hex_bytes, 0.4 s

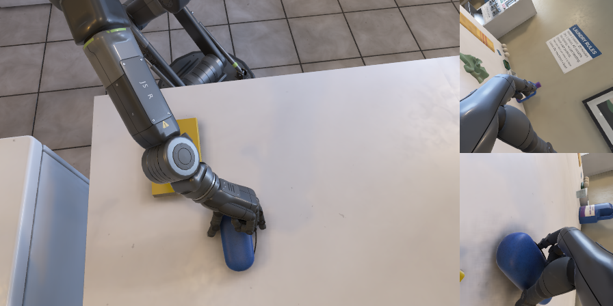R 19 616 113, 5 86 -52, 99 3 14, 63, tips 15 -7 124, 15 98 126, 6 43 75, -10 40 66, -21 38 60. L 224 223 605, -11 -15 -98, -99 -5 12, 96, tips 15 12 123, 21 -106 124, 4 -106 125, -13 -107 122, -28 -104 102. Camera 639, 0 91 41, 100 0 0

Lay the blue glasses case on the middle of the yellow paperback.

82D8068368008008006898047F880C7FB7BC8068008008008008008007FE8067F48048057F9800800800000800800800800800800800800800800800800800800800
